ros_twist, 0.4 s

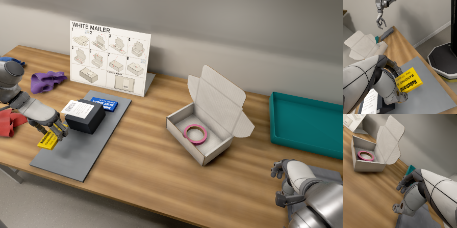R 620 -198 152, 8 3 -100, 90 42 9, 40, tips 14 23 134, 25 79 135, 7 79 135, -11 43 71. L 324 522 110, 0 0 -100, -42 91 0, 49, tips 13 -17 134, 26 -81 135, 7 -82 135, -11 -47 60. Base. Camera 216 -79 754, 54 37 -76, 60 -80 3

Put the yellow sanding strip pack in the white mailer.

right_twist: {linear: {x: 0.001, y: -0.001, z: 0.000}, angular: {x: 0.00, y: 0.00, z: 0.00}}
right_gripper: {position: 0.039}
right_thumb: {thumb_x: 0.000, thumb_y: 0.000, thumb_z: 0.000}
right_index: {index_x: 0.000, index_y: 0.000, index_z: 0.000}
right_middle: {middle_x: 0.000, middle_y: 0.000, middle_z: 0.000}
right_ring: {ring_x: 0.000, ring_y: 0.000, ring_z: 0.000}
left_twist: {linear: {x: 0.165, y: -0.165, z: 0.005}, angular: {x: 0.00, y: 0.01, z: 0.37}}
left_gripper: {position: 0.034}
left_thumb: {thumb_x: 0.000, thumb_y: 0.000, thumb_z: -0.002}
left_index: {index_x: 0.000, index_y: 0.000, index_z: 0.000}
left_middle: {middle_x: 0.000, middle_y: 0.000, middle_z: 0.000}
left_ring: {ring_x: 0.000, ring_y: 0.000, ring_z: 0.000}
cmd_vel: {linear: {x: 0.000, y: 0.000}, angular: {z: 0.000}}
